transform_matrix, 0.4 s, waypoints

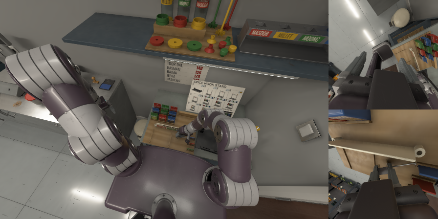R 365 -17 59, -8 41 -91, 19 -89 -42, 26. L 254 423 391, 0 1 -100, 76 -65 0, 94. Base. Camera 9 18 985, 52 12 -85, 24 -97 0
right matrix: 0.979 0.187 -0.085 0.365 0.205 -0.888 0.411 -0.017 0.002 -0.420 -0.907 0.059; gripper: 0.026
left matrix: 0.650 0.760 0.003 0.254 0.760 -0.650 0.007 0.423 0.007 -0.002 -1.000 0.391; gripper: 0.094
base: 0.000 0.000 0.000

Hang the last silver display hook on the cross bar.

right matrix: 0.987 0.146 -0.072 0.366 0.163 -0.900 0.405 -0.026 -0.006 -0.411 -0.912 0.140; gripper: 0.000
